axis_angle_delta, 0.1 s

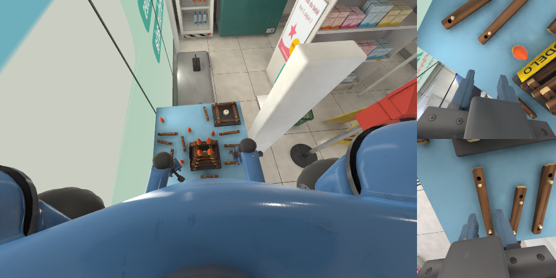R 302 -208 51, 0 0 -100, 100 1 0, 33. L 266 161 84, 0 0 -100, 50 -86 0, 42. Base. Camera 91 -7 860, 41 -5 -91, -11 -99 0

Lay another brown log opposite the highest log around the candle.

right position: -0.1 0.0 -0.8; rotation: 0.33 0.16 -0.93 0.1
left position: 0.0 0.0 0.0
base: 0.0 0.0 0.0
